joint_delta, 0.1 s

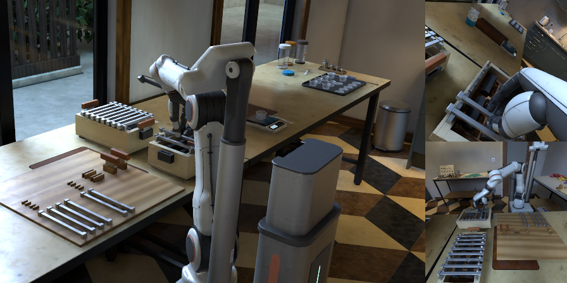R joints 37 13 84 -54 75 43, 502 -449 141, -1 0 -100, -1 -100 0, 5, tips 21 53 177, 34 79 178, 9 79 178, -15 61 80, -31 59 72. Torso joints 237. Base. Camera -575 1061 867, 49 -79 -38, -83 -55 8

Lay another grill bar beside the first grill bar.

R501500506501493506495t503519493i498492497m499492497r500500500l501499500 B500500500
